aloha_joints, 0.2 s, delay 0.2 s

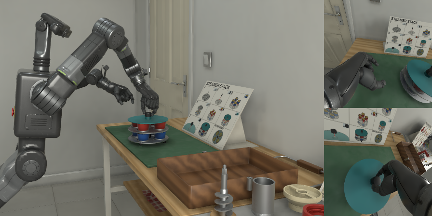R joints 144 -5 -135 90 119 -68 117, 498 -7 145, -9 10 -99, 68 -72 -14, 15, tips 16 25 124, 16 66 125, 7 44 63, -10 43 56, -22 42 51. L joints 40 75 -21 131 67 -57 84, 465 235 162, 21 -66 -72, -95 -31 0, 33, tips 15 -14 124, 15 -80 125, 7 -43 74, -10 -40 66, -22 -39 59. Torso joints 213. Base. Camera -44 -1500 443, 37 91 -17, 93 -38 0
[0.692, 1.312, -0.362, 2.283, 1.162, -0.995, 1.461, 0.35, 0.015, -0.014, 0.124, 0.015, -0.080, 0.125, 0.007, -0.043, 0.074, -0.010, -0.040, 0.066, -0.022, -0.039, 0.059, 2.518, -0.088, -2.353, 1.567, 2.074, -1.195, 2.040, 0.16, 0.016, 0.025, 0.124, 0.016, 0.066, 0.125, 0.007, 0.044, 0.063, -0.010, 0.043, 0.056, -0.022, 0.042, 0.051, 0.213, 0.000, 0.000, 0.000]

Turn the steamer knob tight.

[0.683, 1.315, -0.363, 2.282, 1.159, -0.986, 1.461, 0.35, 0.015, -0.014, 0.124, 0.015, -0.081, 0.125, 0.007, -0.043, 0.074, -0.010, -0.040, 0.066, -0.021, -0.039, 0.059, 2.265, -0.068, -2.133, 1.303, 2.063, -1.682, 2.591, 0.00, 0.017, 0.033, 0.122, 0.016, 0.059, 0.123, 0.007, 0.044, 0.063, -0.010, 0.044, 0.056, -0.022, 0.042, 0.051, 0.214, 0.000, 0.000, 0.000]
